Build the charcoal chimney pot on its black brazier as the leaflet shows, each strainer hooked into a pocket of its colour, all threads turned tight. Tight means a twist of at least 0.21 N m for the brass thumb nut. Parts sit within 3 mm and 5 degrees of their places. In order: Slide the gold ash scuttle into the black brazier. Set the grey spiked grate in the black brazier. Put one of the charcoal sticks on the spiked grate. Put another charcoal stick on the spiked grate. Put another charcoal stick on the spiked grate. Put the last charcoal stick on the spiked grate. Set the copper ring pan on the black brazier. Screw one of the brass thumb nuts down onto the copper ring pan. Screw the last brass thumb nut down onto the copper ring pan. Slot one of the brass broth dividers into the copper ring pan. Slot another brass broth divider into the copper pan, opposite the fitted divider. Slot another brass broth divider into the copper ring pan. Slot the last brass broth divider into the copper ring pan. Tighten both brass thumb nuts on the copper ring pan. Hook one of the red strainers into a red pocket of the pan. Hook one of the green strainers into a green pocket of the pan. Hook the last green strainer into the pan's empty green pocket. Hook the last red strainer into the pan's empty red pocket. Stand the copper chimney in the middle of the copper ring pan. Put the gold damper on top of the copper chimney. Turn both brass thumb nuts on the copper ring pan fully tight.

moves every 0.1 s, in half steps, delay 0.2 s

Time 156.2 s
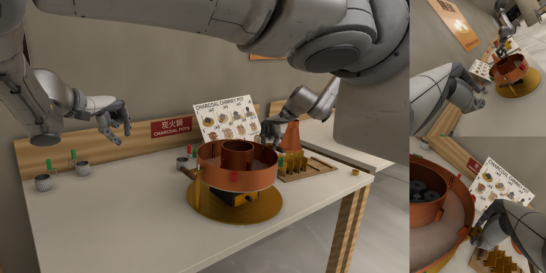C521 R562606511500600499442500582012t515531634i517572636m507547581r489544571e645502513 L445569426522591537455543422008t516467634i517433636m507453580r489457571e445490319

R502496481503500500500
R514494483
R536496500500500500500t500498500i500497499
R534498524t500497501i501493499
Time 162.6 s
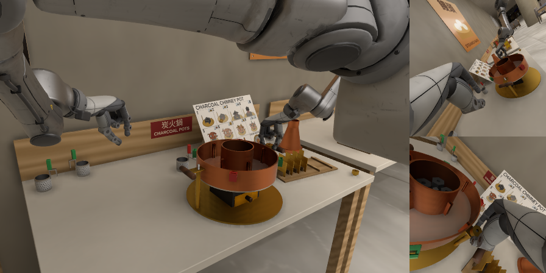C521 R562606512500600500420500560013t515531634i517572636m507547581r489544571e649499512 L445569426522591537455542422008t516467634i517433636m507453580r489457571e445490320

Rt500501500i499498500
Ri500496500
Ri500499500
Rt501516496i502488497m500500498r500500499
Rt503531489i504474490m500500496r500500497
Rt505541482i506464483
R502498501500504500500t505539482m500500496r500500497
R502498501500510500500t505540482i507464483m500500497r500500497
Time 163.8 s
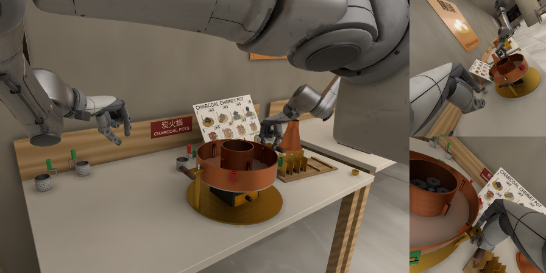C521 R562606512500600500426500567010t515532634i517569635m507547574r489544566e648499512 L445569426522591537455542422008t516467634i517433636m507453580r489457571e445490319

R503498500502526501500t505541481m500500497r500501497
R501498498503518500500t505541481m500500497
R501498498501510498500t505541481m500501498r500501498
R500498500500506500500t505540481m500501498
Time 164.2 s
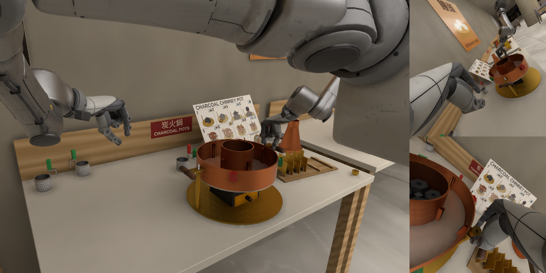C521 R562606512500600500440500580010t515532634i517569635m507547570r489545562e646501513 L445569426522591537455542422008t516467634i517433636m507453580r489457571e445491319

Rt505541481m500502499r499501499
Rt505541481m500501499
Rt505541481
Rt505541481
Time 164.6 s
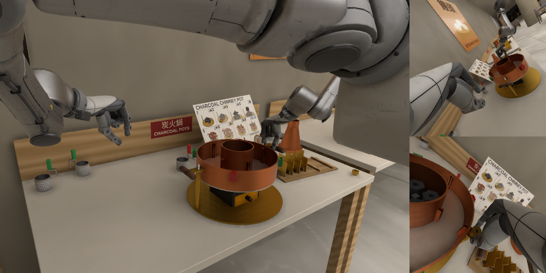C521 R562606512500600500442500582011t515532634i517569635m507549568r489546561e645501513 L445569426522591537455542422008t516467634i517433636m507453580r489457571e445491319

Rt505541481
R503498500500504500500t505541481
R503498500500512500500t505541481
R501498498500520500500t505541481e483504502
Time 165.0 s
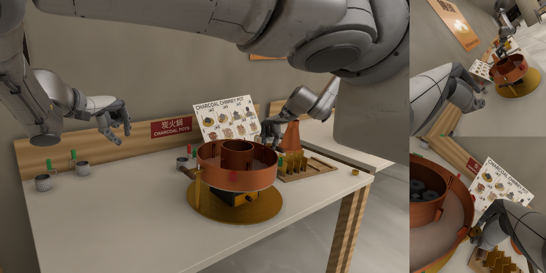C521 R562606512500600500442500582011t515532634i517568635m507549568r488546560e645501513 L445569426522591537455542422008t516467634i517433636m507453580r489457571e445491319

R501498498502526501500t505541481
R500498500502530501500t505541481
R498498499500530500500t505541481e470508502
R497498498500524500500t505541481i506467484
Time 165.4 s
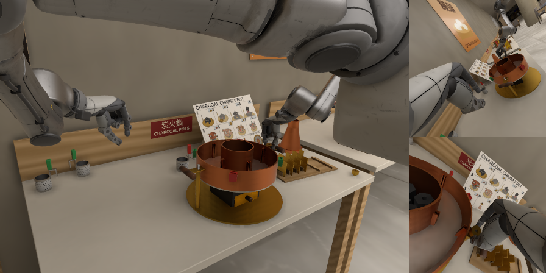C521 R563606512500600500455500589010t515532634i517568635m507549568r488546560e643503513 L445569426522591537455542422008t516467634i517433636m507453580r489457571e445490319

R495498496500518500500t505541481
R494498498500512500500t505540481
Rt505540481
Rt505540481
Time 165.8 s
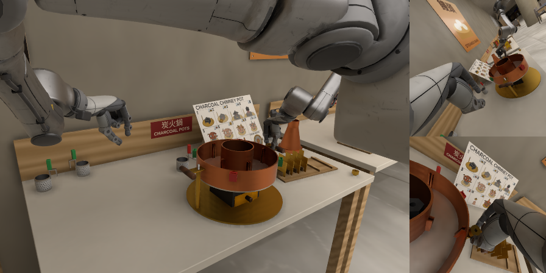C521 R563606512500600500470500595010t516532634i518567635m507549567r488546560e639504513 L445569426522591537455542422008t516467634i517433636m507453580r489457571e445490320

Rt505540481
Rt505540481
Rt506540481
Rt506540481i505467484
R500498500500500500500t506540481
Rt506540481
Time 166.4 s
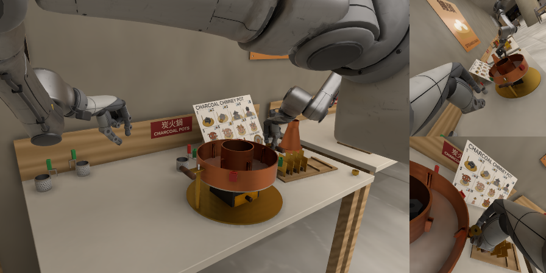C521 R563606512501600500471500596010t516532634i518567635m507549567r488546560e639504513 L445569426521591537455542422008t516467634i517433636m507453580r489457571e445490320

R498498499t506541481
Rt505540481
R501498498t506540481
R501498498500500500500t506540481
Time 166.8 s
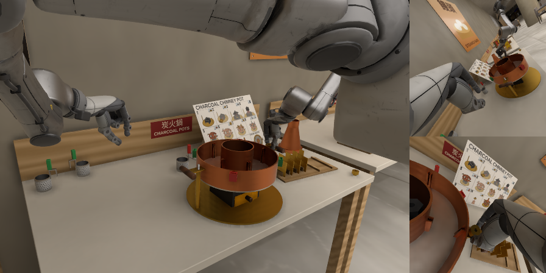C521 R564606512501600500470500596009t516533634i517567634m507549567r488546560e639504513 L445569426522591537455543422008t516467634i517433636m507453580r489457571e445490320

Rt505540481
Rt505540481
R501498498t505540481
Rt505540481
Rt505540481
Rt505540481
Rt504532487i505473488
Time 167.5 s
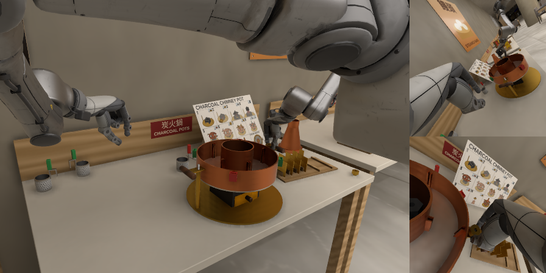C521 R564606512501600500470500595009t516533634i517567635m507549567r488546560e639504513 L445569426522591537455542422008t516467634i517433636m507453580r489457571e445490320

Rt501513497i502489497
Rt500499500i499500500
Ri499500500
Ri500501500
Rt500500499
Rt500499499i500502499
Rt500497499i500504499
Rt500496500
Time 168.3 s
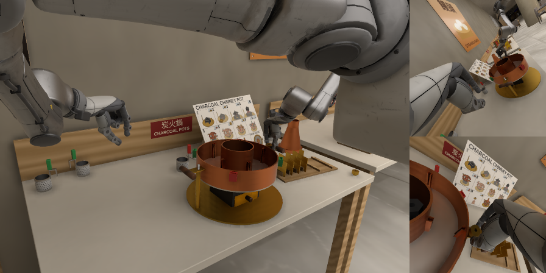C521 R564606512501600500470500596013t515530634i517570635m507549567r488546560e639504513 L445569426522591537455543422008t516467634i517433636m507453580r489457571e445490320

Ri500502500m500499502r500499502
Ri500501501m500499506r500499505
R498498499502492501500t500500501m500498508r501497507
R494498498500484503500m500499508r501498507
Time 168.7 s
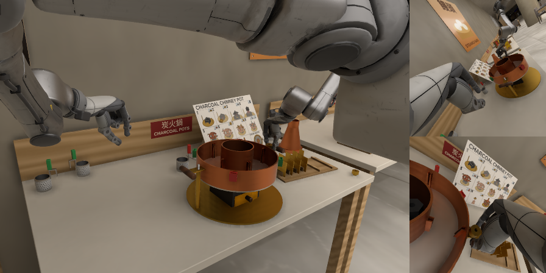C521 R563606512501600500470500596018t515526634i517573634m507548569r488545561e639504513 L445569426522591537455543422008t516467634i517433636m507453580r489457571e445490319

R494498498500476503500m500500503r501499505
R498498499500470500500m500500502r500500504
R501498498500466500500m500500502
R501498498499464502500e517488498
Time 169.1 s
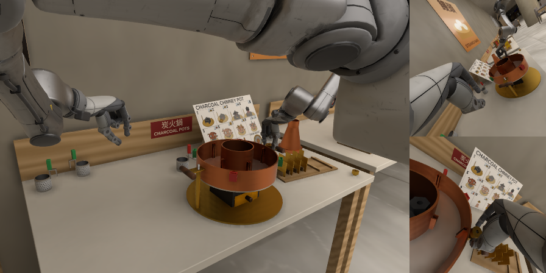C521 R562606512500600501458499591018t515527634i517574635m507547576r490543569e641504513 L445569426522591537455543422008t516467634i517433636m507453580r489457571e445490320

R500498497499464502500m499500502
R501498498500464503500m499501502
R501500498499466502500
R501498498500468500500
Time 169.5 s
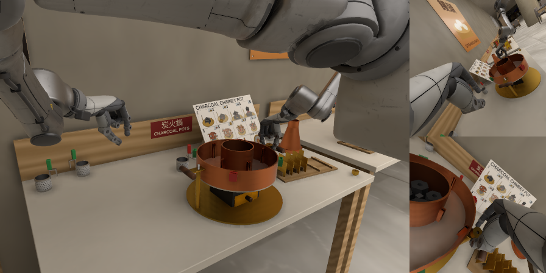C521 R562605512500600501439500579018t515527634i517574635m507546578r489543571e645501513 L445569426522590537455543422008t516467634i517433636m507453580r489457571e445490320

R501496498500474500500m500500501e508490499
R501498498499482502500
hold
hold
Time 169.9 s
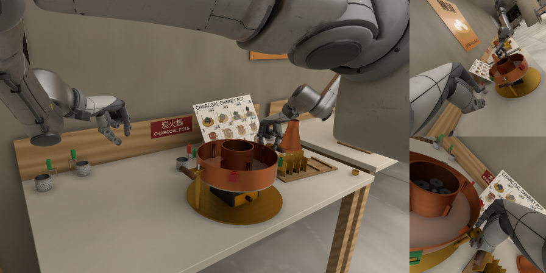C521 R561605511500600501422500563018t515527634i517574635m506547580r489543571e648499512 L445569426522591537455542422008t516467634i517433636m507453580r489457571e445490320

hold
R507500501500500500500t500503500
R510500500t501506500i499496500
R507500501500506500500t501506500
R506498499500514500500t501506500e488500503
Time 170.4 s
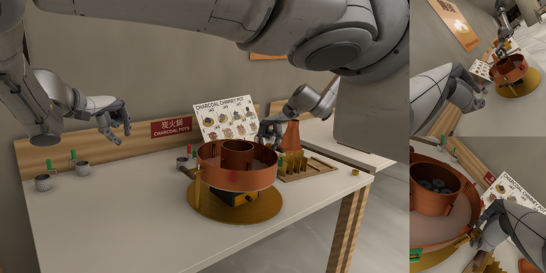C521 R561605511500600500420500560018t515527635i517574635m506547580r489543571e649499512 L445569426522591537455542422008t516467634i517433636m507453580r489457571e445490320

R503498500500522500500t500500499i500495500
R500500500500528500500t501508498i501493499
R501500498500530500500t502523492i503479493m500500497r500501497
R502500497500528500500t504538484i506468485r500500497
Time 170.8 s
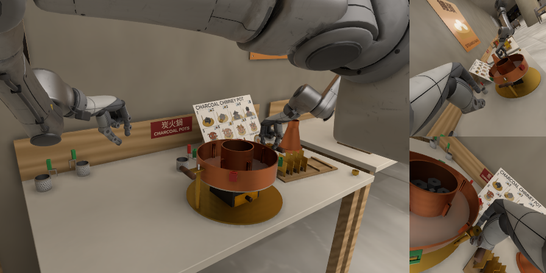C521 R562605511500600500426500567012t515531635i516572636m506547580r489543571e648499512 L445569426522591537455542422008t516467634i517433636m507453580r489457571e445490320

R501498498500520500500t505541481i507464482m500500496r500500497
R501498498500514500500t505541481i507464482m500500497r500500497e480502502
Rt505541481m500500497r500500497
Rt505540481m500500497r500500497
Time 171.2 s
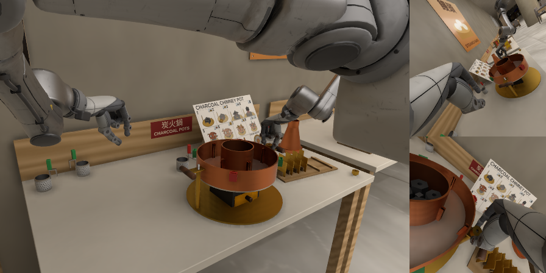C521 R562606512500600500440500580010t516532634i517568635m507547577r489544568e646502512 L445569426522591537455542422008t516467634i517433636m507453580r489457571e445490320

Rt505541481m500500497r500501497
Rt505540481m500500497r500501497
Rt505540481m500500497r500501497
Rt505540481m500500497r500501497
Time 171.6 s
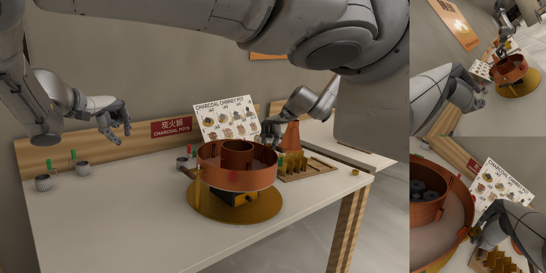C521 R562606512500600500442500581009t516532634i517568635m507547573r489544565e645501513 L445569426522591537455542422008t516467634i517433636m507453580r489457571e445490320

R501498498500502500500t505540481m500500497
R501498498500508500500t505540481m500501498r500501498
R501498498500516500500t505540481m500501498r500501499
R501498498500524500500t505540481m500501499
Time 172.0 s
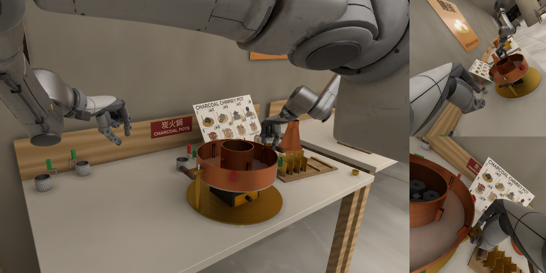C521 R562606512500600500442500581009t516532634i517569635m507547570r489545561e645501513 L445569426522591537455542422008t516467634i517433636m507453580r489457571e445490320

R501498498500528500500t505540481
R501498498500530500500t506540481
R500498497500530500500t506540481e470508502
R501498498503524500500t506541481
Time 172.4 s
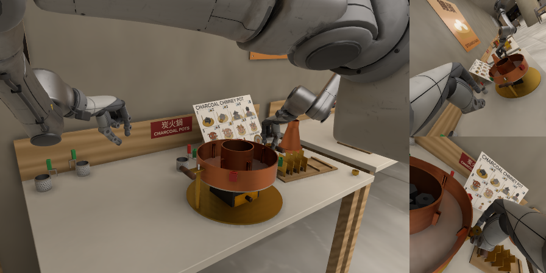C521 R562606512500600500454500589010t516532634i518568635m507548568r489546560e643503513 L445569426522591537455542422008t516467634i517433636m507453580r489457571e445490320

R501498498503518500500t506541481
Rt506541481
Rt506541481
Rt506541481
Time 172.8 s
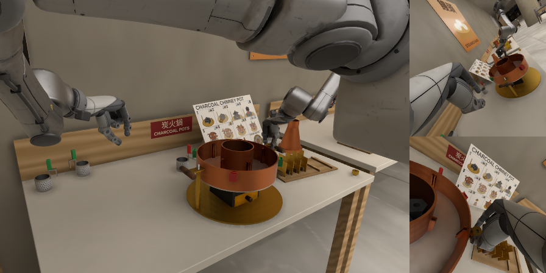C521 R562606512500600500467500594011t515532634i518568635m507548568r489546560e639504513 L445569426522591537455542422008t516467634i517433636m507453580r489457571e445490320

Rt506541481
Rt506541481
Rt506541481
Rt505532488i504472488
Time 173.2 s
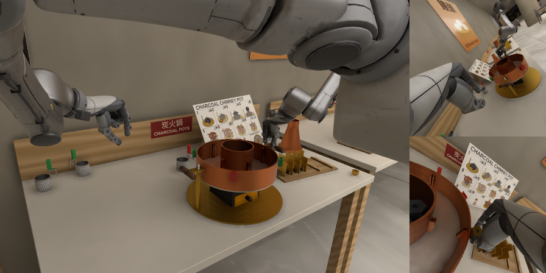C521 R562606511500600500469500595011t515532634i518569635m507548568r489546560e639505513 L445569426522591537455542422008t516467634i517433636m507453580r489457571e445490320

Rt502511497i501490497
Rt500499500i501500500
Ri501501500
Ri501501500
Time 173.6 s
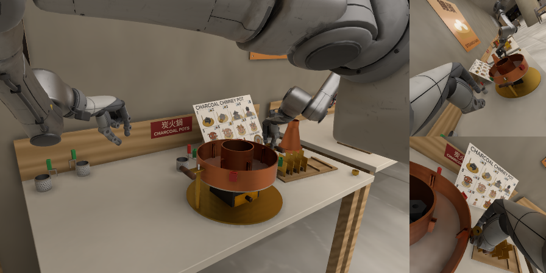C521 R562606512500600500469500595012t515531635i516569635m507548568r489546560e638505513 L445569426522591537455542422008t516467634i517433636m507453580r489457571e445490320

Rt500500499
Rt500498500i501502500
Rt499496500i500504500
Ri500504500
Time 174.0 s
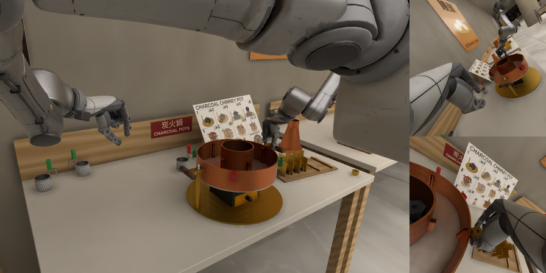C521 R562606511500600501470499595015t515529634i518571635m507548568r489546560e638505513 L445569426522591537455543422008t516467634i517433636m507453580r489457571e445490320

R503498500500492500500i499502500m500499504r500499503
R503498500500484500500t500500499i499500500m500499507r500498506
R503498500500476500500t500501500m500498508r500498508
R504500498499468502500i499499500m500500507r500498507
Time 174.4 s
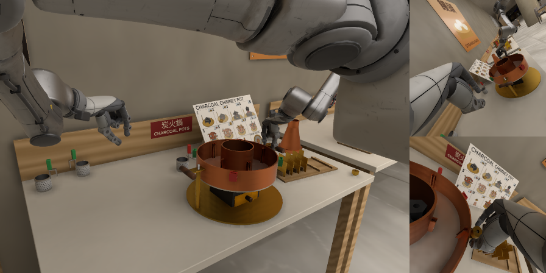C521 R562606512500600501466499594020t514525634i518575635m507548570r489546561e639505513 L445569426522591537455543422008t516467634i517433636m507453580r489457571e445490320

R504500498499466502500t500501500m500500505r500499505e521484499
R503498500500464500500
R503498500500464500500m500500502r500500502
R503498500499464502500
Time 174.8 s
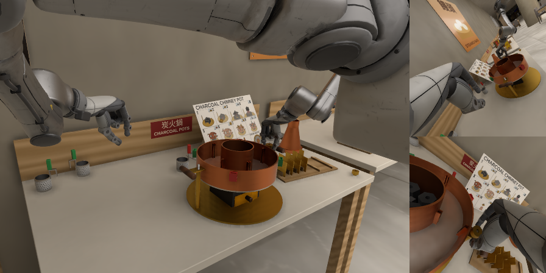C521 R562606511500600500446500584018t515527634i517574635m507547578r489543570e643502513 L445569426522591537455543422008t516467634i517433636m507453580r489457571e445490320

R503500500499466502500
R503500500500470500500
R503498500500476500500
R503498500499484502500
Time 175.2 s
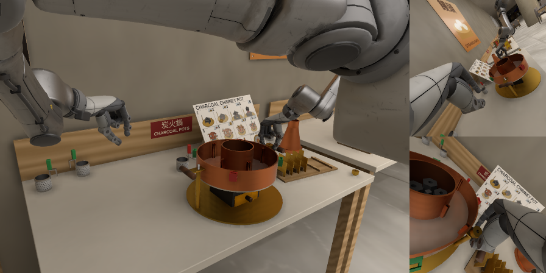C521 R562606512500600501427500568017t515527634i517574635m507547580r489543571e647500512 L445569426522591537455543422008t516467634i517433636m507453580r489457571e445490320

R503498500499492502500
hold
hold
hold
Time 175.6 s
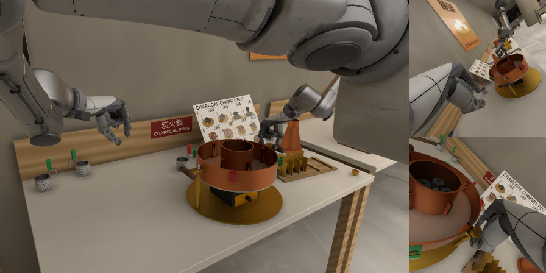C521 R562606511500600500420500560017t515527634i517574635m507547580r489543571e650499512 L445569426522591537455543422008t516467634i517433636m507453580r489457571e445490320

Rt500503500i499497500
Rt501504500i500496500
Ri500495500
Rt500499500i500495500
Rt501507498i501492498
Rt502523493i503478492m500500497r500500497
Rt504537485i506466484
Rt505539483i507464482m500500496r500500497
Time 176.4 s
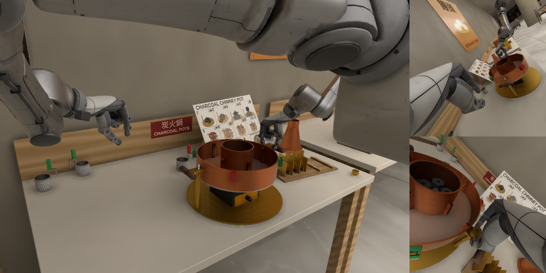C521 R562606512500600500420500560013t515529634i516570636m507547580r489543571e650499512 L445569426522591537455542422008t516467634i517433636m507453580r489457571e445490320

R502498497500502500500t504539483i507464482m500500497r500500497
R501498496500510500500t504538483m500500497r500500497e485498503
R501498496500518500500t504538483m500500497r500500497
R500498497500524500500t504538483m500500497r500501497
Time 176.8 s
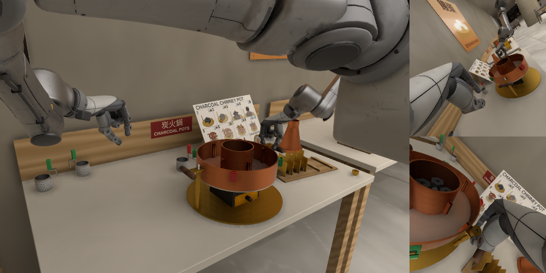C521 R562606512500600500420500561010t516532633i517569635m507547576r489543568e650499512 L445569426522591537455542422008t516467634i517433636m507453580r489457571e445490320

R500498497500528500500t504538483m500500497r500501497
R500498497500530500500t504538483m500500497r500501497
R501498498500526500500t504538483m500500497r500501497
R502498497500518500500t504538483m500501497
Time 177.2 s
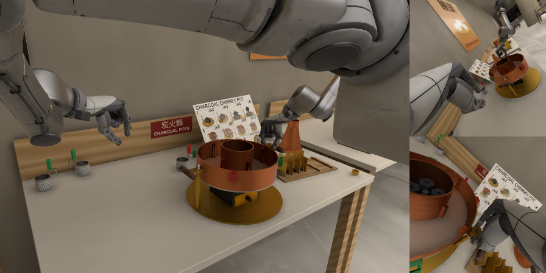C521 R562606512500600500433500574010t516532634i517569635m507547571r489544563e647500512 L445569426522591537455542422008t516467634i517433636m507453580r489457571e445490319

R502498497500510500500t505538483i506465483r500501499
Rt505538483m500501499r500502499
Rt505538483m500501499
R501498498500502500500t504538483
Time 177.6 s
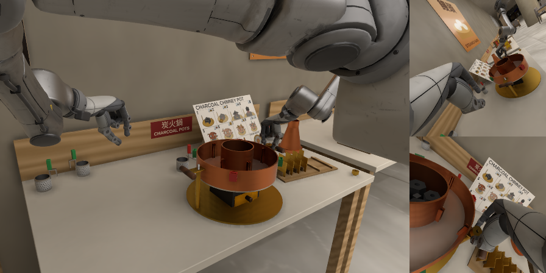C521 R562606512500600500441500581010t516532633i517568635m507548568r489545561e645502513 L445569426522591537455542422008t516467634i517433636m507453580r489457571e445490319

Rt505538483
Rt505538483
Rt505538483
R504498498500506500500t505538483
R504498498500512500500t505538483e486500502
R504498498500518500500t505538483
R503498500500526500500t505538483
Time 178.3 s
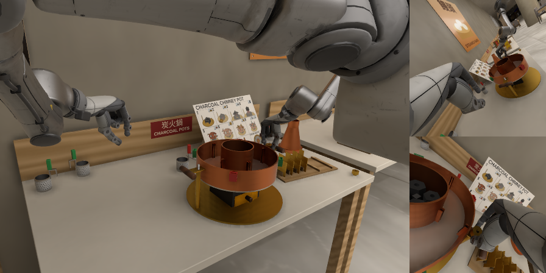C521 R562606511500600500443500582010t516532634i517568635m507549567r489547560e645502513 L445569426522591537455542422008t516467634i517433636m507453580r489457571e445490319

R504498498500530500500t505538483
R502498497500530500500t505538483
R502498497500526500500t504538483e473506502
R502498497500520500500t505538483
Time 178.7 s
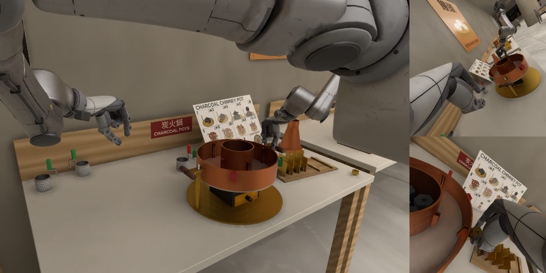C521 R562606512500600500454500589011t516532634i517568635m507549567r489547560e642503513 L445569426522591537455542422008t516467634i517433636m507453580r489457571e445490319

R504498498501512498500t505538483
R504498498t505538483
R504498498500504500500t505538483
Rt505538483
